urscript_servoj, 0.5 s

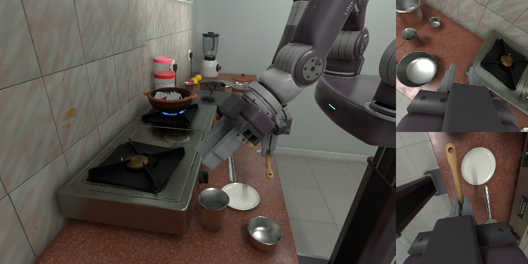R joints -49 30 36 92 3 21 -43, 305 98 145, -1 2 -100, 100 -1 -1, 10. L joints 24 4 42 113 1 -24 0, 457 369 281, 64 29 -71, 42 -91 1, 34. Torso joints 874. Base. Camera 415 739 511, 14 -88 -44, -99 -17 2
servoj([-0.8519, 0.5236, 0.6328, 1.6027, 0.0541, 0.3679, -0.7591]) # right
rq_move(227) # right
servoj([0.4208, 0.0631, 0.7408, 1.9767, 0.0110, -0.4234, 0.0057]) # left
rq_move(164) # left
set_torso([0.874])
set_base([0.000, 0.000, 0.0000])

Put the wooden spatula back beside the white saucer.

servoj([-0.9080, 0.7681, 0.7798, 1.3724, 0.3665, 0.1813, -1.0909]) # right
rq_move(255) # right
servoj([0.4196, 0.0606, 0.7415, 1.9793, 0.0115, -0.4252, 0.0057]) # left
set_base([0.000, 0.000, 0.0001])
